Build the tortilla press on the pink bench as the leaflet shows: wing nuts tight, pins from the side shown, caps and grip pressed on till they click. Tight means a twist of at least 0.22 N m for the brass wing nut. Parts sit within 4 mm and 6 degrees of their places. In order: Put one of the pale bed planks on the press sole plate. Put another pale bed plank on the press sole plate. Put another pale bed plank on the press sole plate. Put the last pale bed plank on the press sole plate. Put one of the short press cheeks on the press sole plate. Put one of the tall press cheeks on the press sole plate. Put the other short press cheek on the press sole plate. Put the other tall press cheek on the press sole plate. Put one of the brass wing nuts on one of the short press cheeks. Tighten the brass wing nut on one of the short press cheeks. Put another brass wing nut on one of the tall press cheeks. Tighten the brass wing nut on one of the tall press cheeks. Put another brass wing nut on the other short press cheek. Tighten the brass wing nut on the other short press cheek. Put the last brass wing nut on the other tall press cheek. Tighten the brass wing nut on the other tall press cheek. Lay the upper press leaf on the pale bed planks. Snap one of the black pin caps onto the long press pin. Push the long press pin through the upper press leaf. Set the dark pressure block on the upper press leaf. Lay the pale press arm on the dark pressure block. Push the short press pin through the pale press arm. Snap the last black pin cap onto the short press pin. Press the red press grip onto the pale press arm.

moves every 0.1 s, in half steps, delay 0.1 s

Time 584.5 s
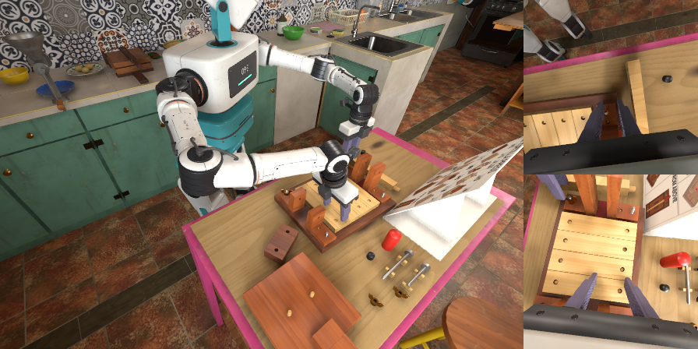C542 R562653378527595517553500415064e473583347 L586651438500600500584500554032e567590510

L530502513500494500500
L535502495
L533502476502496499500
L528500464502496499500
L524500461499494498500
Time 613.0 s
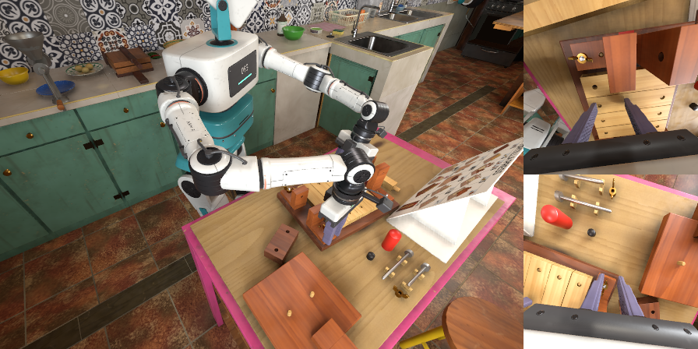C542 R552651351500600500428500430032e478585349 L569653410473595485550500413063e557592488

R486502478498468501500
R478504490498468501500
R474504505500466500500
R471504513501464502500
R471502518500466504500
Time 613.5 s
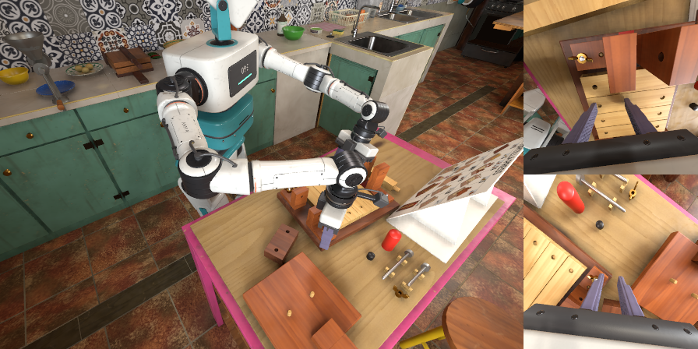C542 R548652350501600500454500411032e473585347 L569653410473595485550500413063e557592488

R487502519501466502500e491490495
R503502521500466500500e504492500
R512502521501466502500
R517502523503466501500
R530502517503466501500
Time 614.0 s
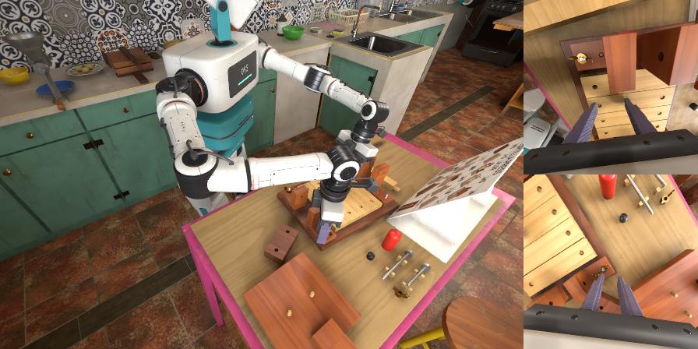C542 R546652354500600499485499401031e471584346 L569653410473595485550500413063e557592488

R541502508502468499500
R533502505502480499500
R517500499499494498500
hold
hold
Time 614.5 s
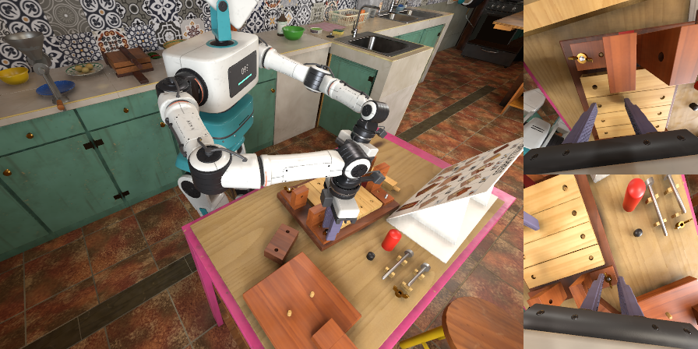C542 R552652357500600500504500400032e477584349 L569653410473595485550500413063e557592488

hold
hold
R505502498
R509502496
R514502496
R514502498
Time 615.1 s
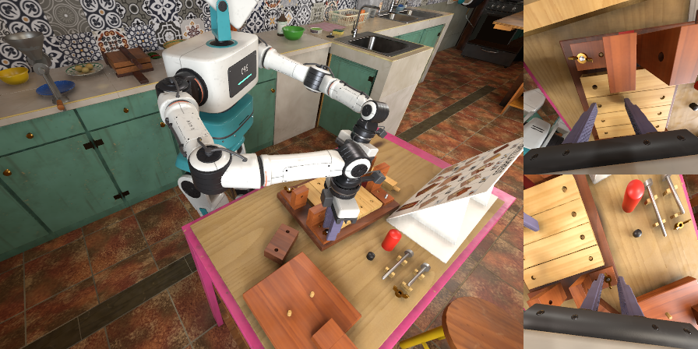C542 R552652356500600500504500400032e478584349 L569653410473595485550500413063e557592488

R514502498
R512504497
R512504497
R512504497
R510502493
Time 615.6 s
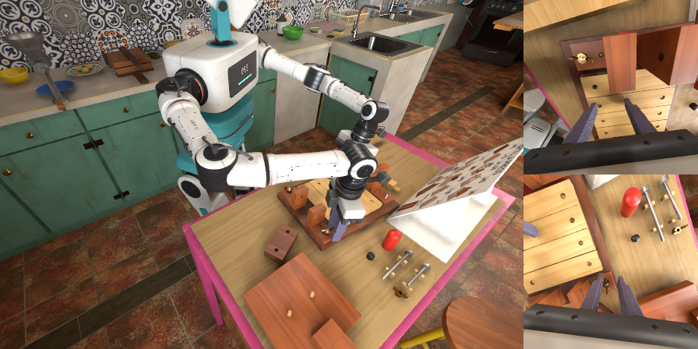C542 R555652356500600500504500400032e481584351 L569653410473595485550500413063e557592488

R509502490
R505502487
R505502487
R504502485500500500500
R503502483
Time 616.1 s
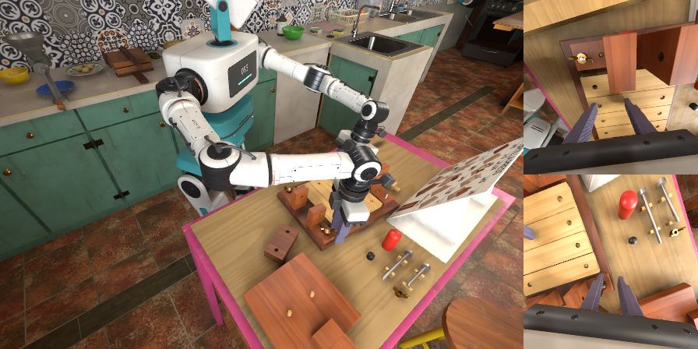C542 R557652354500600500504500400032e482584352 L569653410473595485550500413063e557592488

R502502484
R500502485
R497504484
R497504484
R495504489
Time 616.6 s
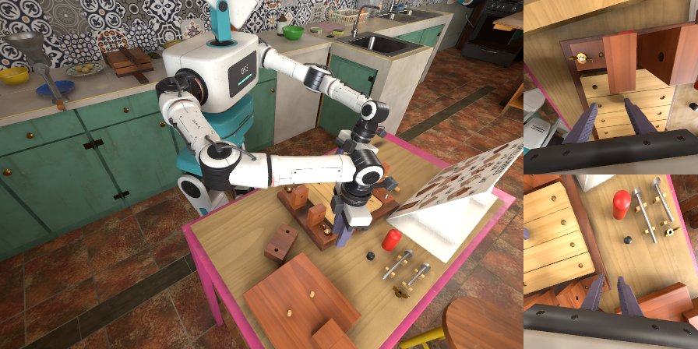C542 R557652351500600500504500400032e482584351 L569653410473595485550500413063e557592488

R493502494
R489502496
R488502497
R490502498
R490502498
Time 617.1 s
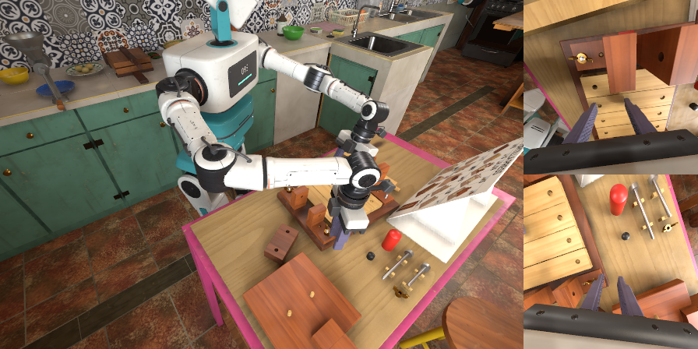C542 R555652349501600500504500400032e479584350 L569653410473595485550500413063e557592488

R488504497
R485504496
R503502497 L502502499
hold
hold
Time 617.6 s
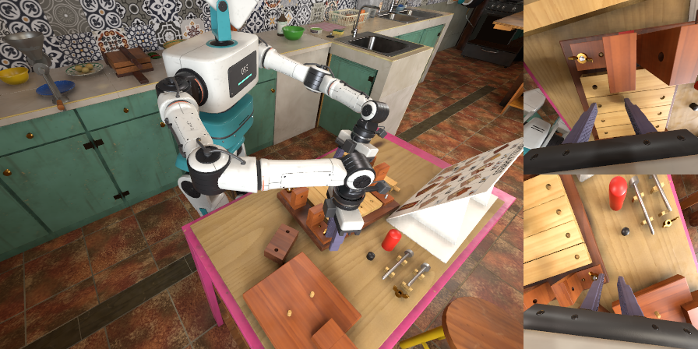C542 R553652348501600500503500400032e478584349 L569653410473595485550500413064e557592488

hold
hold
L500502500
R499500498500500500497
R499496498
R501492497
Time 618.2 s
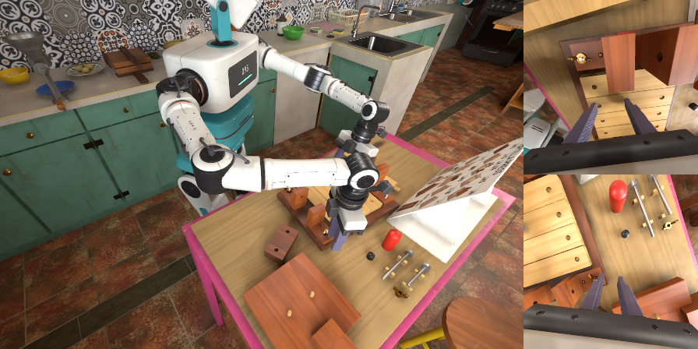C542 R554652348500600500504500400032e478584349 L570653410473595485550500413063e557592488

R502490499
R498492505500488500500
R495496522500456500500
R492498536500426500500
R488500542501414502500
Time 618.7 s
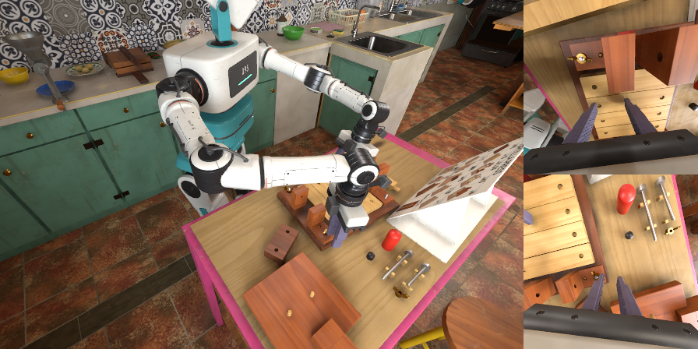C542 R553650350500600500519500402029e478583349 L570653410473595485550500413063e557592488

R487502539501412502500
R495502522500414500500
R499504507500424500500
R500506500501458502500
R500510500501488502500
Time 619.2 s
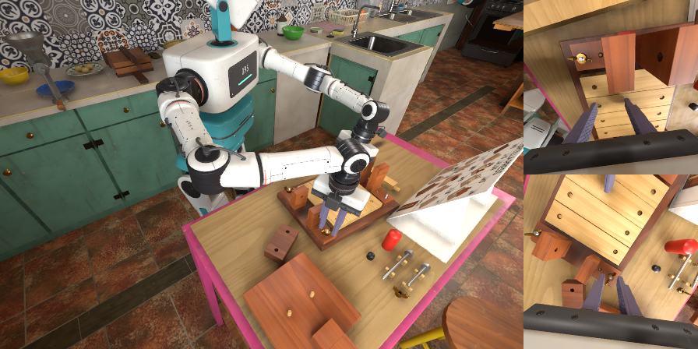C542 R551650358500600500585500448029e477583349 L570653410473595485550500413064e557592488

R500514500
R500518500
R502518499
R502514499
R500508500
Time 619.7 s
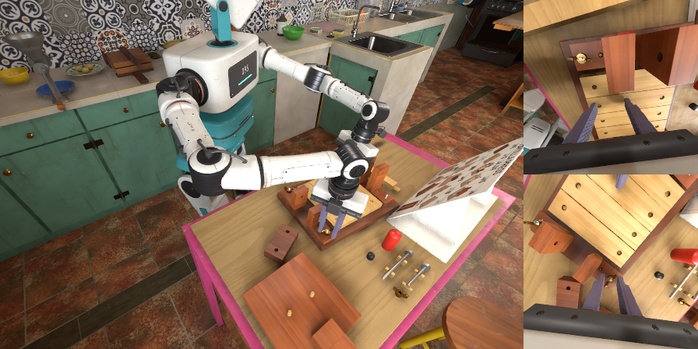C542 R551654358500600500586500449029e477585349 L570653410473595485550500413064e557592488

R500504500500500500471
hold
hold
hold
hold
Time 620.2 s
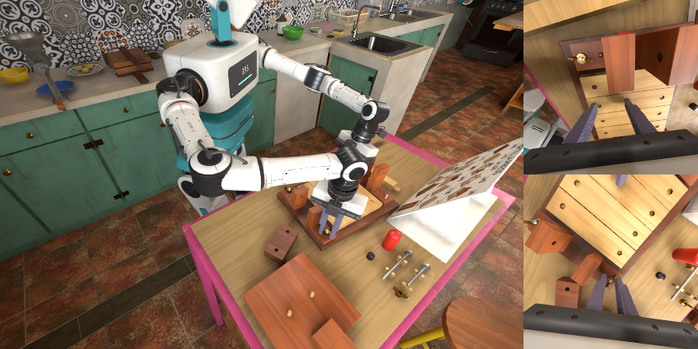C542 R551655358500600500586500449015e477585349 L570653410473595485550500413064e557592488

hold
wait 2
R502500499500516500500
R502500499500532500500
R502500499500542500500
R502500499500548500500
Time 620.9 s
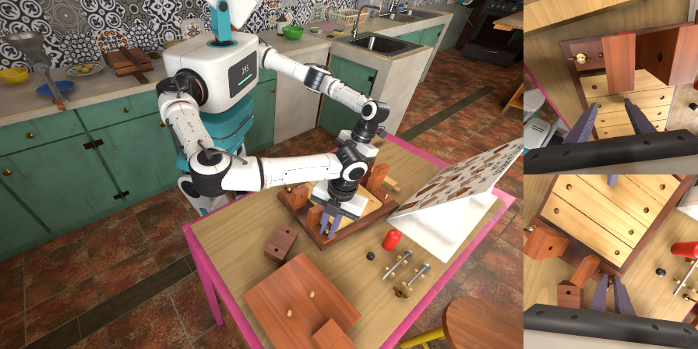C542 R551655358500600500580500440015e477585349 L570653410473595485550500413064e557592488

R502500499500550500500
R502500499500550500500
R502500499500552500500
R502500499500552500500
R502500499500552500500
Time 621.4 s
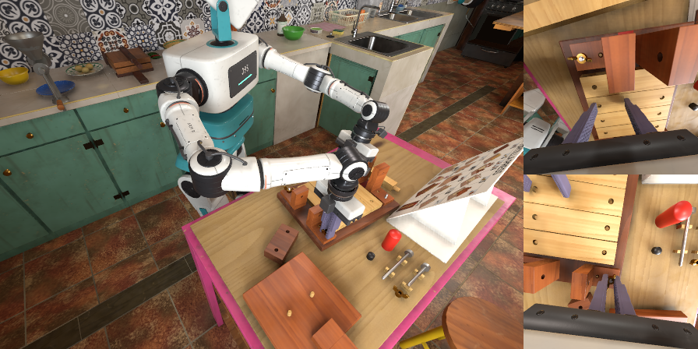C542 R551655358500600500544500410015e477586349 L570653410473595485550500413064e557592488

R502500499500550500500
R502500499500550500500
R502500499500552500500e497494499
R502500499500552500500
R501500497500550500500
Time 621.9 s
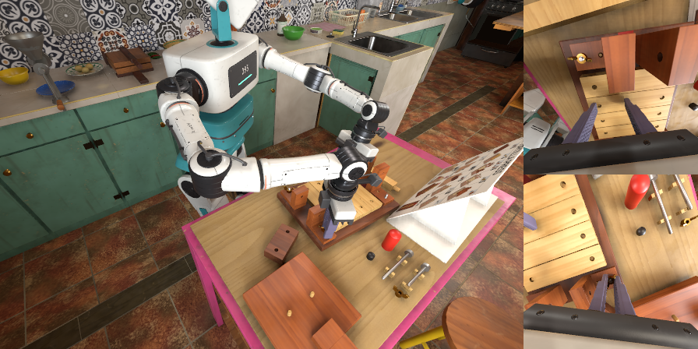C542 R551655358500600500498500400015e477586349 L570653410473595485550500413064e557592488

R501500497500550500500
R501500497500552500500
R501500497500552500500
R501500497500552500500
R501500497500552500500
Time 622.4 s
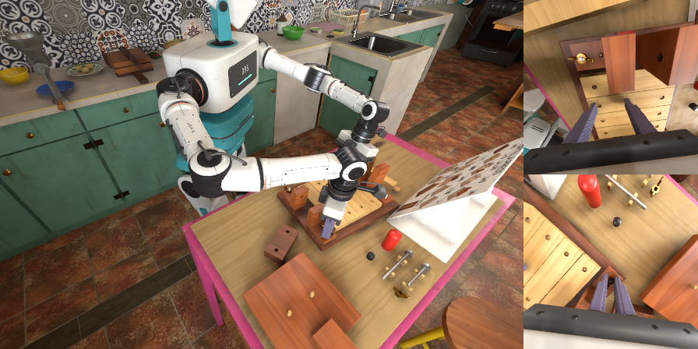C542 R551655358500600500452500412015e477586349 L570653410473595485550500413064e557592488

R501500497500552500500
R501500497500550500500
R501500497500550500500
R501500497500552500500
R501500497500552500500
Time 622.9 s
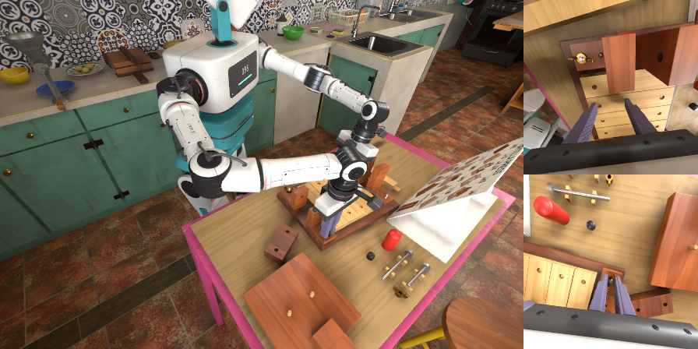C542 R551655358500600500417500444015e477587349 L570653410473595485550500413064e557592488

R501500497500552500500
R501500497500552500500
R501500497500550500500
R500500496500550500500
R500500496500552500500
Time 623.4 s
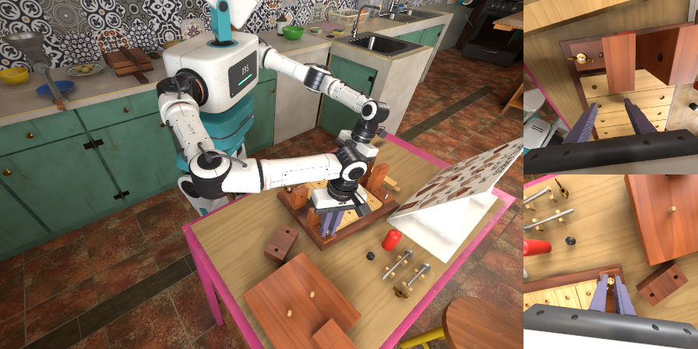C542 R551655358500600500401500489015e477587349 L570653410473595485550500413064e557592488

R500500496500552500500
R500500496500552500500
R500500496500552500500
R500500496500552500500
R500500496500552500500e502492499
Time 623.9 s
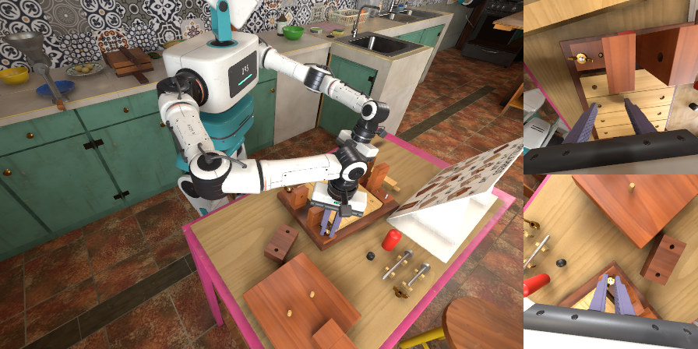C542 R551655358500600500407500536015e477588349 L570653410473595485550500413064e557592488

R498500496500550500500
R498500496500548500500
R498500496498530501500
hold
hold
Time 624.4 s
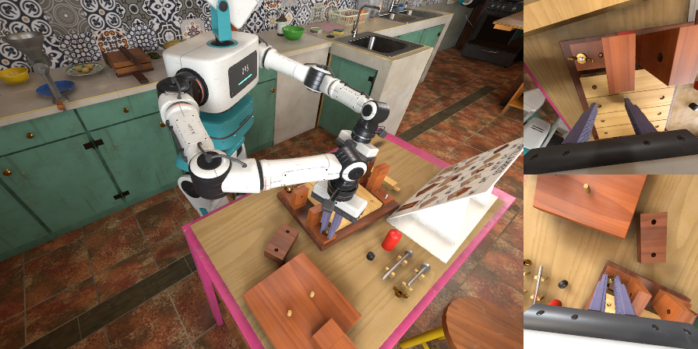C542 R552655358500600500429500570015e477587349 L570653410473595485550500413064e557592488

R498500496500502500515
hold
hold
hold
R500500500
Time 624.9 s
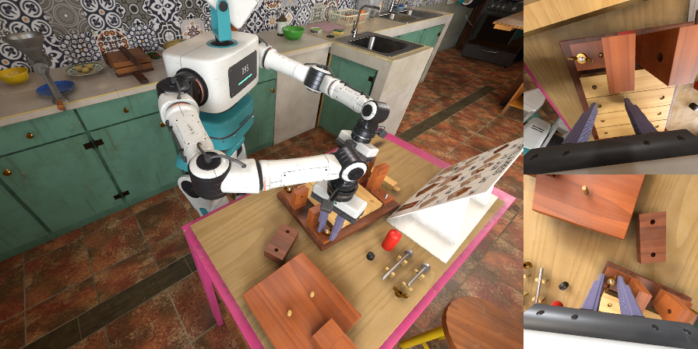C542 R551655358500600500430500571030e477587349 L570653410473595485550500413063e557592488

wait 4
R501498502
hold
R501500502
hold
hold
R500490500
R500480500
R500476500
